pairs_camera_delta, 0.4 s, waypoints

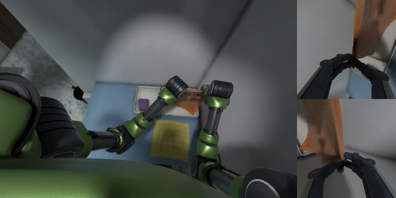R 337 -54 781, 13 -35 93, 0 -93 -36, 0, tips 0 -14 144, 12 2 146, -12 1 145. L 144 -66 791, 10 -35 93, -1 93 36, 2, tips 0 21 144, 12 2 145, -12 1 146. Base. Head 15 63. Camera 1016, -1 -45 -89

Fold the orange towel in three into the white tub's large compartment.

R: position x=-5 y=+5 z=-8 rotation rx=+0.5 ry=+0.3 rz=-0.2 thumb thumb_x=+0 thumb_y=+11 thumb_z=-4 index index_x=+0 index_y=-12 index_z=-6 middle middle_x=+0 middle_y=-8 middle_z=-4 | L: position x=-5 y=+5 z=-8 rotation rx=+0.5 ry=+0.3 rz=-0.1 grip=-2 thumb thumb_x=+0 thumb_y=-10 thumb_z=-4 index index_x=+0 index_y=+9 index_z=-4 middle middle_x=+0 middle_y=+8 middle_z=-5 | base forward=-4 left=+1 turn_left=+0.0 | head pan=+0.1 tilt=+0.1
